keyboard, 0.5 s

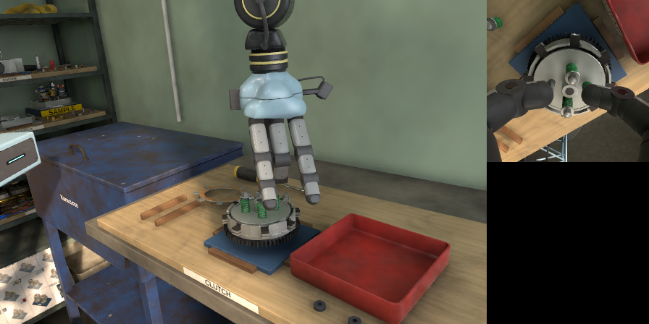R 36 233 598, 0 100 0, 12 0 -99, 26, tips 0 -26 158, 30 124 157, 0 23 161, -30 122 159. Camera 371, -2 32 95, 100 7 0

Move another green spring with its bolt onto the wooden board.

> a1 s4 e2
